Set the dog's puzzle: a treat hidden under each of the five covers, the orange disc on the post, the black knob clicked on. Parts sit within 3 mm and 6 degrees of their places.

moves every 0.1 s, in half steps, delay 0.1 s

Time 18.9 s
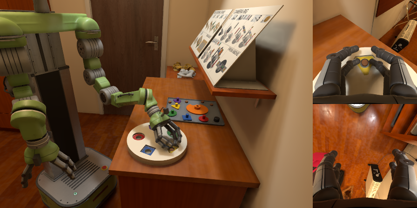C527 R413633358500600500597500525126t518426647i518574647m482574647r482426647e367597414 L524625396552556435422500437028t518522647i518478647m482479646r482521646e436612486

Lm500499500r500501500
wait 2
L499486502t500505500i500495500m500494500r500506500
L501476503502500501500t500511500i500489500m500489500r500511500
L507474504510500508500t500515500i500484500m500484500r500516500
L513480505516500513500t500517500i500482500m500482500r500518500
L519486506520500518500t500516500i500483500m500483500r500517500
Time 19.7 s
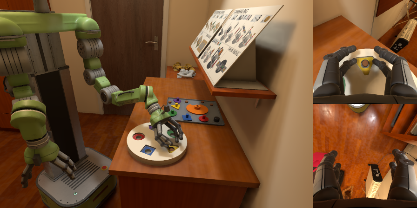C527 R412633358500600500597500525126t518426647i518574647m482574647r482426647e367597414 L525622396551559437422500437047t518532647i518469647m482469647r482531647e438610485

L522490510525500521500
L522492510527500522500
L520496509527500522500
L522498510525500521500
L522498510525500521500
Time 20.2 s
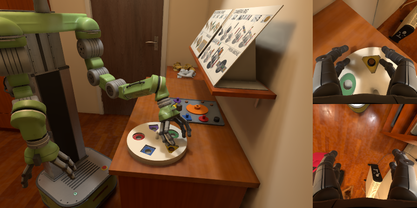C527 R413633358500600500597500525126t518426647i518574647m482574647r482426647e367597414 L530620399538580453422500437079t518548647i518453647m482453647r482547647e451595475

L521500511523500520500
L518504510519500515500
L510508508513500509500
L504510505508500502500
L497510501509500491500
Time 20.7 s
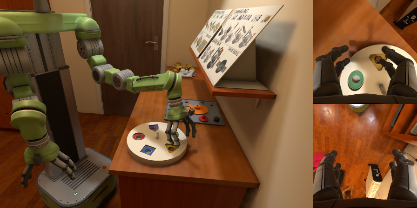C527 R413633358500600500597500525126t518426647i518574647m482574647r482426647e367597414 L535622401524592470422500438079t518548647i518452647m482453647r482548647e461580468

L494512499514500483500
L495512497516500479500
L495512497514500483500
L496512500508500490500
L497508501
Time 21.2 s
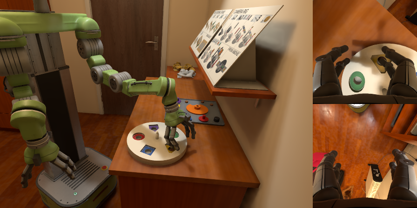C527 R412633358500600500597500525126t518426647i518574647m482574647r482426647e367597414 L535626401536591481423517439079t518548647i518452647m482452647r482548647e457583465

L499504502
hold
L499502506
Lr500501500
L497502505
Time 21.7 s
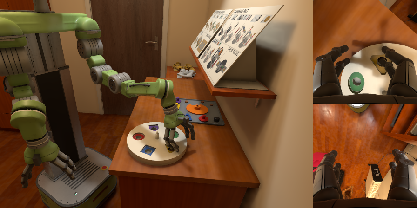C527 R412633358500600500597500525126t518426647i518574647m482574647r482426647e367597414 L535627401537591482423519439079t518548647i518452647m482452647r482547646e457584465

L497502505
L497500505
L498498504
L499490502r500502501
L499480502499500502500
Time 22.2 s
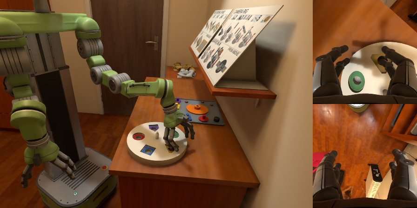C527 R412633358500600500597500525126t518426647i518574647m482574647r482426647e367597414 L534627402537591482423519439079t518548647i518452647m482452647r482547646e456584466

L501474503491500509500r500501500
L501476503484500516500r500499500
L484478491485500519500
R499498502 L465480476486500517500
L458486468492500510500
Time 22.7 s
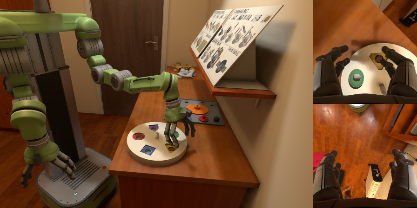C527 R413633358500600500597500525126t518426647i518574647m482574647r482426647e367597414 L533621400528593474422506438079t518548647i518452647m482452647r482549647e459580467

L461494472
L476498485
hold
hold
hold
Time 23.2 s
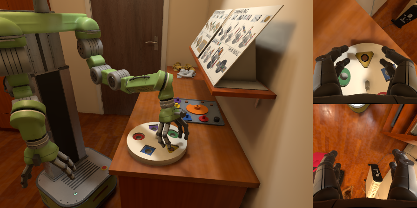C527 R412633357500600500597500525126t518426647i518574647m482574647r482426647e367597414 L525620394524593471422500437079t518548647i518452647m482452647r482549647e456579465

hold
hold
hold
L510500519498498499500t500495500i500505500m500505500r500495500
L525500541496496498500t500490500i500511500m500511500r500490500
L538500564495492497500t500489500i500512500m500512500r500489500
